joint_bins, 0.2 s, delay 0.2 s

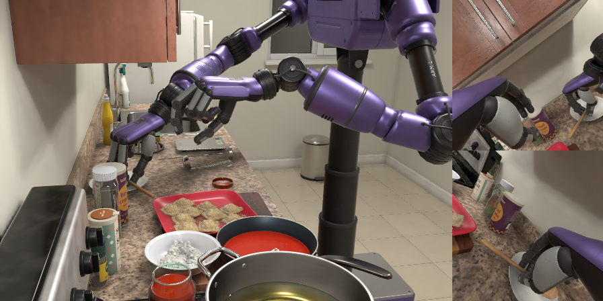R joints 63 -14 -86 38 29 -32 48, 923 270 37, 20 13 -97, 84 48 24, 6, tips 26 64 217, 42 96 219, 11 95 219, -17 75 98, -39 73 89. L joints -5 41 0 129 12 -50 34, 728 471 259, 54 -3 -84, -84 -1 -54, 42, tips 26 -48 218, 41 -116 220, 11 -116 219, -17 -70 116, -37 -68 104. Torso joints 725. Camera 857 1772 631, -17 -93 -31, -98 18 1

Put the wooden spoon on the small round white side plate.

128 128 128 128 128 128 128 19 128 125 128 128 130 128 128 130 128 128 128 128 128 128 128 128 128 128 128 128 128 128 64 128 128 128 128 128 128 128 128 128 128 128 128 128 128 128 128
